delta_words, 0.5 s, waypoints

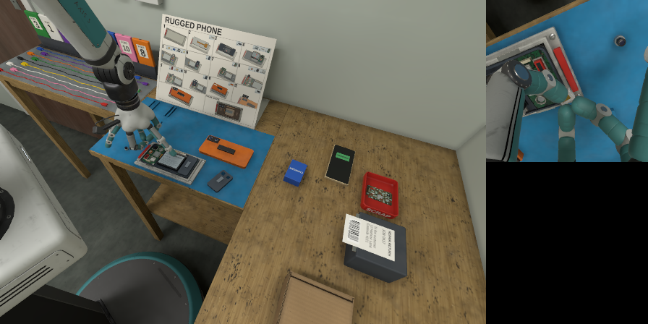R -284 560 509, 1 100 0, 14 0 99, 10, tips 0 -13 133, 103 -33 137, 8 10 133, -8 11 133, -103 -33 138. Base. Camera 604, 3 79 62, 100 -4 0

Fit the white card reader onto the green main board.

R right 26 down 14 near 41 cw 14 close 10t500501499i500500500m499497498r501499499l496499496 B500500500
